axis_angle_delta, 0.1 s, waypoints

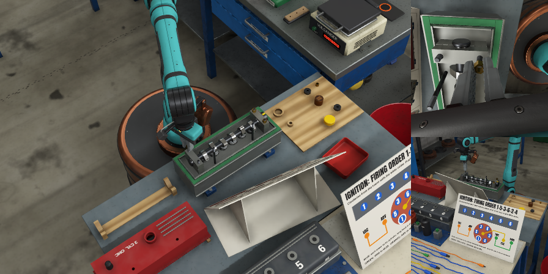R 477 -218 182, 0 0 -100, -97 -22 0, 12. Camera 1324 -681 1553, -49 31 -81, 61 79 -7

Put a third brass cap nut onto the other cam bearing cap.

position: 0.0 0.0 -0.1; rotation: 0.18 0.07 -0.98 0.9; gripper: 0.0
